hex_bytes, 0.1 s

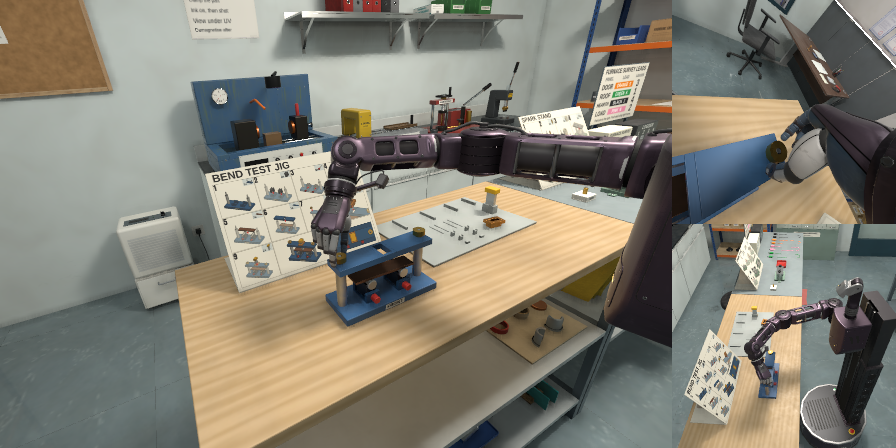R -15 330 551, 0 100 0, -40 0 -92, 23, tips 13 15 104, 13 64 105, 5 37 62, -8 34 56, -18 33 50. Base. Camera 472, -3 43 90, 100 6 0

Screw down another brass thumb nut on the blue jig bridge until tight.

7FF804807800800800B67800800800800800800800800800800800800800800800800800800
